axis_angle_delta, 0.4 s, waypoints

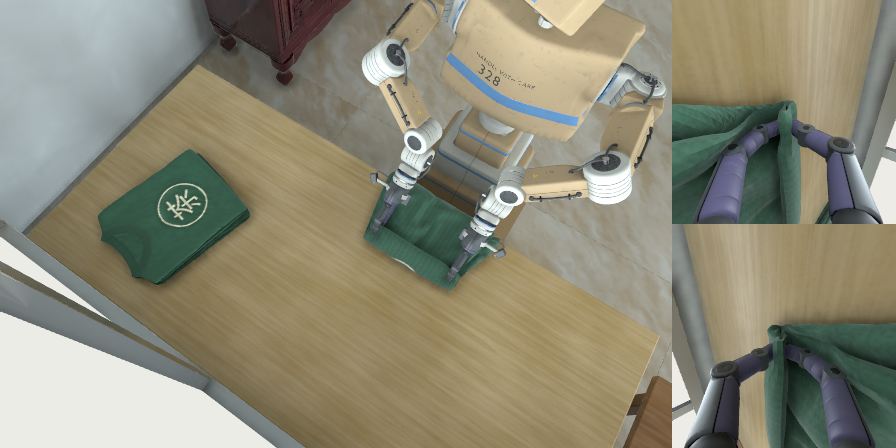R 582 -105 806, 72 -1 -70, -70 0 -72, 3, tips 0 -13 145, 0 6 144. L 585 130 807, 73 0 -69, 69 0 73, 2, tips 0 11 145, 0 -7 145. Base. Camera 1105 101 2117, -33 -22 -92, -56 83 1

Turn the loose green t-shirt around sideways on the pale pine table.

right position: 0.0 -0.1 0.2; rotation: -0.53 0.80 0.29 0.2; gripper: 0.0; thumb: 0.0 1.2 -0.5; index: 0.0 -1.3 -0.7
left position: 0.0 0.0 0.1; rotation: 0.51 0.80 -0.31 0.3; gripper: 0.0; thumb: 0.0 -1.1 -0.5; index: 0.0 1.5 -0.8
base: 0.0 0.0 0.0
